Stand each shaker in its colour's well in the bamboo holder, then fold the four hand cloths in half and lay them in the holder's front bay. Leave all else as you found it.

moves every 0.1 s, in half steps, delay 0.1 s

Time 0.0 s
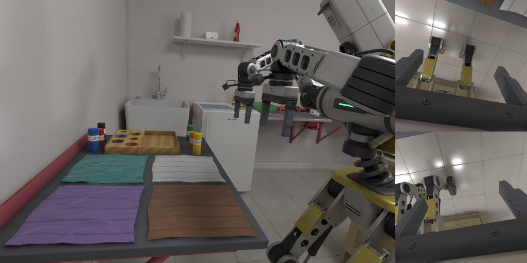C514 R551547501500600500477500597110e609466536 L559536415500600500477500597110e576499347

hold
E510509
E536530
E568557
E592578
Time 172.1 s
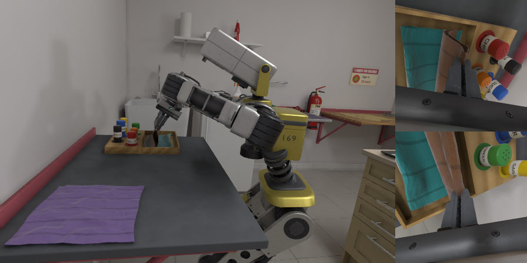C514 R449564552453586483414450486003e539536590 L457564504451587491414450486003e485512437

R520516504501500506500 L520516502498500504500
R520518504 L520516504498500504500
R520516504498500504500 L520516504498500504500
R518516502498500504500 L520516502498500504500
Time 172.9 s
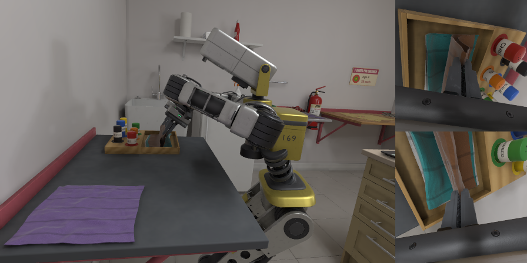C514 R458571554447583482418444486003e552535592 L466571505445583491418445486003e486513440

R518514504500500504500 L518512504498500504500
R518514502498500504500 L516512503501500506500
R516510503498500504500 L516512503500500504500
R512510503500500504500 L514510503498500502500
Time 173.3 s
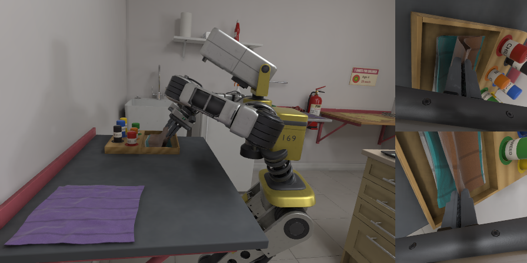C514 R462574554444581482420442487003e559534592 L470574506442581490420441487003e487514442

R508508501 L510508501498500502500
R506504501500500502500
L502502500
hold
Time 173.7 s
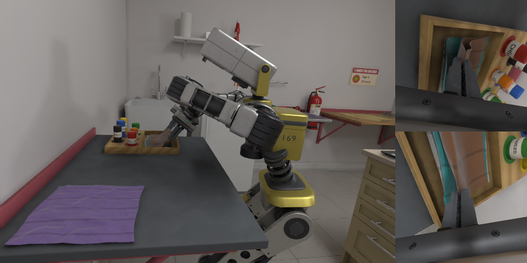C514 R464576555442580482421440487003e562533592 L472576506441580490421440487003e488514444

hold
hold
R500500500500500500508 L500500500500500500508
hold
hold
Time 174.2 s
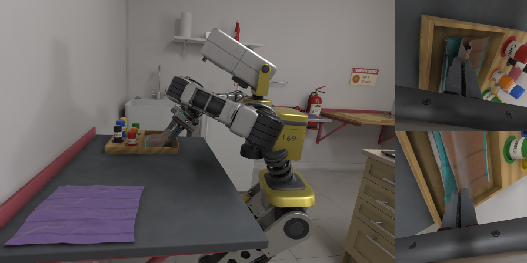C514 R464576555442580482421440487004e562533592 L472576506441580490421440487007e488514444

hold
R500500500500500500511 L500500500500500500511
hold
hold
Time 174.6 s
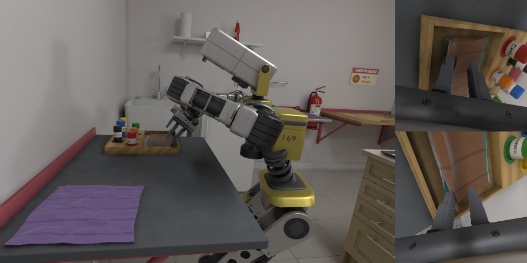C514 R464576555442580482421440487022e563533592 L472576506441580490421440487022e488514444

hold
R502498500 L502498500
R504494502500500498500 L504494502
R508488501500500496500 L508488501502500496500
R512484503501500494500 L512484503501500494500
R514480501501500494500 L514480503501500494500
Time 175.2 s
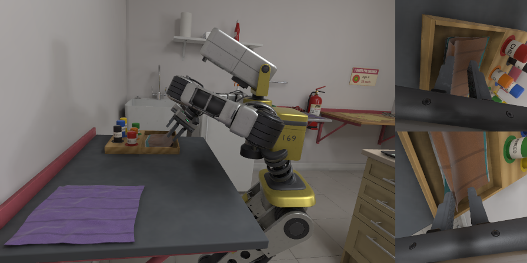C514 R465574555443580481420441487022e563533592 L473575507442581490420441487022e488514444

R514478503501500492500 L514478503501500492500
R510474503503500488505 L510472501503500488505
R502468502504500480500 L502466500502500480500
R496460496504500474505 L496460498504500476506
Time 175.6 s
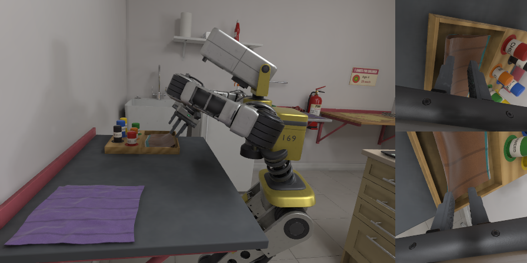C514 R468569556450585483416448486027e559533592 L476569507449586492416448486027e487511442

R492456495504500472500 L492458495506500471500
R487456489505500469509e407500490 L487456487505500469509
R482460477505500467500e398492481 L482460479505500467500e489496483
R482466473506500471505 L482466475504500472504e487500467
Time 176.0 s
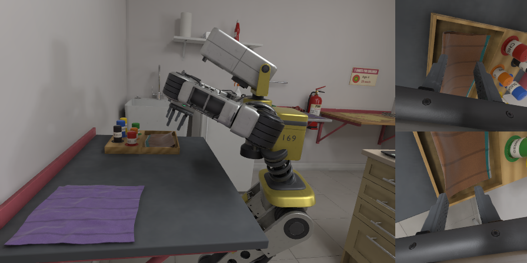C514 R466560554467593485408465485041e545534591 L474560506466594494407465485042e485510437

R486474477504500478500 L486474477504500478500
R493482485503500486500 L493482485503500486500
hold
hold
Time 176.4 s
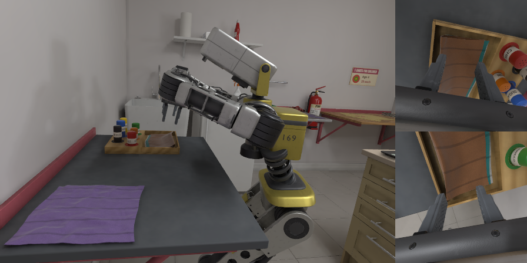C514 R463554549484598488403482483046e529531586 L471554501483598497403483484046e483511431

R500500502500500500500 L500500500
hold
R500500500
B500500504
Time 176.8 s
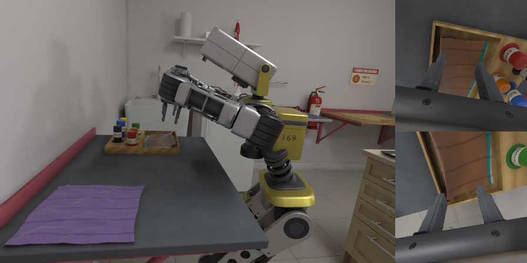C514 R463554549484598488403483483046e529531586 L471554501483598497403483484046e483511431

B500500515
B500500531
R498500498 B500500547
R498500496 B500500559
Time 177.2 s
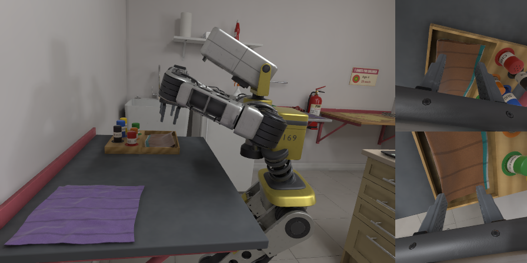C514 R458554543485598487404482477046e519531583 L469554495483598496404482478046e486511424

L500500498 B500500567
L500500498 B500500570
B500500569
R500500500 B500500563
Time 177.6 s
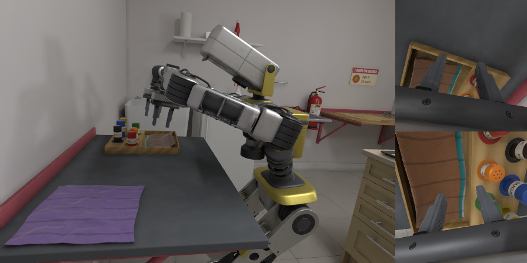C514 R444554519488598485411483459046e495531570 L464554475484598493410482459046e495511408

B500500554
B500500541
R499500502 B500500526
R501500503 L499500502 B500500511
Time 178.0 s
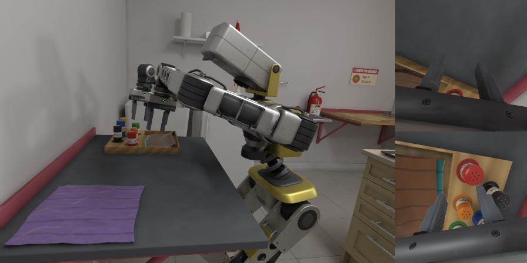C514 R437554501490598483417483447046e483531562 L463554460485598491417483447046e501511401

R501500504
hold
hold
L500500500
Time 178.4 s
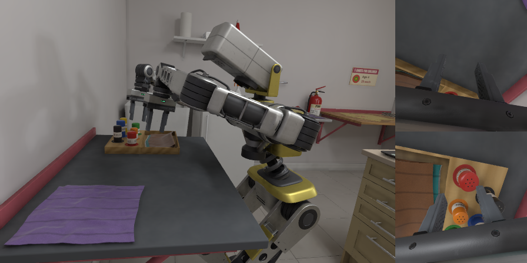C514 R436554500490598483418482445046e482531560 L463554459486598490418482446046e502511400

hold
hold
R501500490500502500500 L500500489500502500500
R503500478 L498500474
R506502460501504498500 L497502454501504498500
